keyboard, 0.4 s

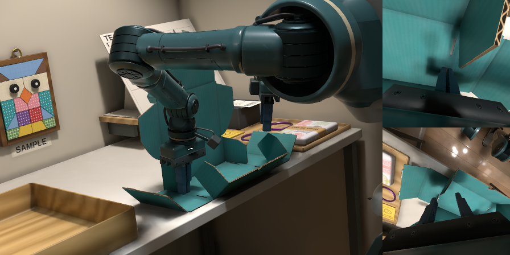R 146 369 1514, -14 98 12, -1 11 -99, 44. L -75 477 1398, -10 99 9, -69 0 -73, 4. Base. Camera 1273, -3 23 97, 99 12 0

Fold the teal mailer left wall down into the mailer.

R> s1 i5 q35 l4 z58 L> x1
